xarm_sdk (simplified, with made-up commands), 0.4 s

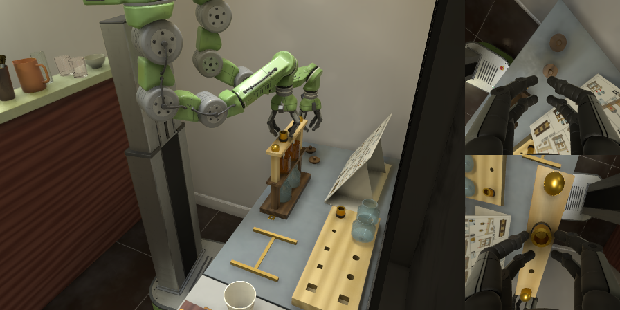R 360 126 286, 0 0 -100, -99 -11 0, 39, tips 19 -29 147, 18 27 147, -18 22 146, -18 -21 146. L 411 445 153, 0 0 -100, 85 52 0, 14, tips 18 15 147, 18 -15 147, -18 -15 146, -18 15 146. Base. Camera 603 -1013 878, -32 80 -51, 94 34 -6
right.set_servo_cartesian([360.3, 125.9, 285.6, -180.0, 0.1, -83.8])
right.set_gripper_position(266)
right.move_thumb(18.5, -28.7, 147.0)
right.move_index(18.4, 26.8, 147.3)
right.move_middle(-18.4, 21.7, 145.8)
right.move_ring(-18.4, -21.2, 145.6)
left.set_servo_cartesian([411.0, 445.4, 153.4, 179.8, 0.0, 121.4])
left.set_gripper_position(91)
left.move_thumb(18.2, 14.8, 146.5)
left.move_index(18.4, -14.8, 146.8)
left.move_middle(-18.4, -14.6, 146.3)
left.move_ring(-18.4, 15.1, 146.2)
base.move(0.0, 0.0, 0.0)

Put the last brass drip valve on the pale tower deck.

right.set_servo_cartesian([361.1, 125.7, 308.1, -180.0, 0.1, -83.8])
right.set_gripper_position(305)
right.move_thumb(18.5, -30.7, 147.0)
right.move_index(18.4, 30.8, 147.3)
right.move_middle(-18.4, 30.8, 146.3)
right.move_ring(-18.4, -30.2, 146.6)
left.set_servo_cartesian([411.1, 445.3, 153.4, 179.8, 0.0, 121.4])
left.move_thumb(18.2, 14.5, 146.7)
left.move_index(18.4, -15.1, 146.9)
left.move_middle(-18.4, -15.1, 146.5)
left.move_ring(-18.4, 15.1, 146.7)
